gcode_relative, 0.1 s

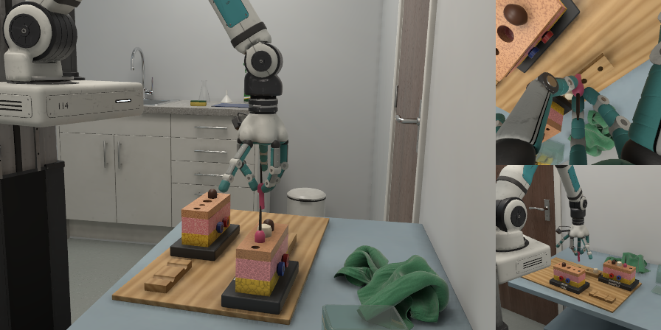R 519 142 924, 1 0 -100, 100 9 1, 13, tips 0 -15 147, 112 -36 129, 8 11 147, -9 11 146, -112 -36 129. Camera 960 -821 1170, -43 88 -19, 90 45 2

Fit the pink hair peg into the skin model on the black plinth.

G91 G1 X-19.3 Y-15.0 Z8.8 A0.1 B0.1 C0.6 S0.0
